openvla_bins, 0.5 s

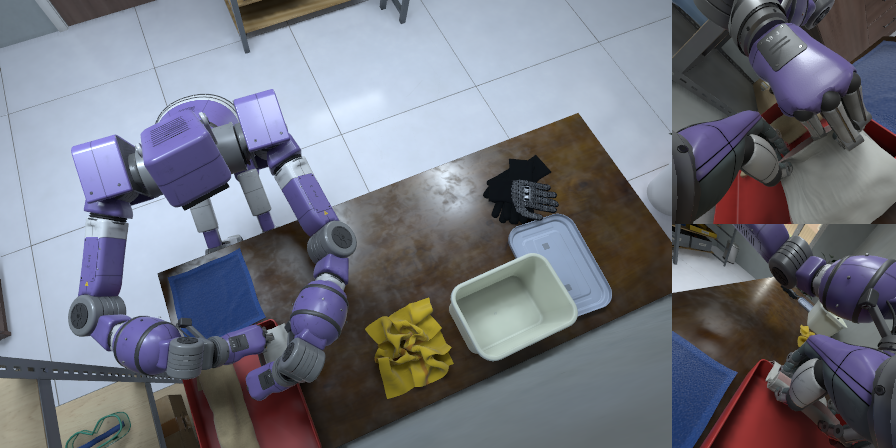R -195 290 1074, 10 37 92, 92 -38 6, 2, tips 16 40 123, 23 58 124, 6 57 124, -10 43 56. L -159 372 1044, 4 39 92, 93 -36 11, 0, tips 15 -42 122, 23 -57 125, 6 -57 124, -10 -43 55. Base. Camera 1200, 0 -35 -94

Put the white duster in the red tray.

114 136 134 128 131 127 0 128 128 128 128 128 128 128 128 128 128 128 128 114 136 133 130 130 127 0 128 128 128 128 128 128 128 128 128 128 128 128 128 128 128
